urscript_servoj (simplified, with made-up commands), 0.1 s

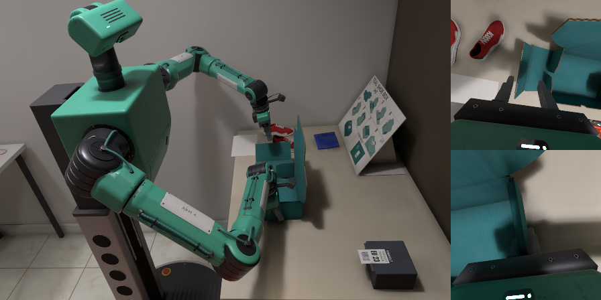R joints 52 11 -89 94 35 -84 83, 502 65 21, 30 1 -95, 3 -100 0, 9. L joints 53 78 -70 123 66 -72 49, 473 400 170, 20 0 -98, 4 -100 0, 49. Torso joints 718. Base. Camera 497 -858 940, -15 82 -55, 99 9 -12
right: servoj([0.9076, 0.1858, -1.5498, 1.6382, 0.6107, -1.4727, 1.4546])
right: rq_move(233)
left: servoj([0.9175, 1.3640, -1.2133, 2.1382, 1.1538, -1.2609, 0.8494])
left: rq_move(141)
set_torso([0.718])
set_base([0.000, 0.000, 0.0000])

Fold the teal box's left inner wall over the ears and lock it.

right: servoj([0.8982, 0.1870, -1.5731, 1.6415, 0.5593, -1.4614, 1.4770])
right: rq_move(236)
left: servoj([0.8710, 1.4326, -1.2086, 2.0668, 1.2903, -1.0716, 0.7142])
left: rq_move(166)
set_base([0.000, 0.000, 0.0003])
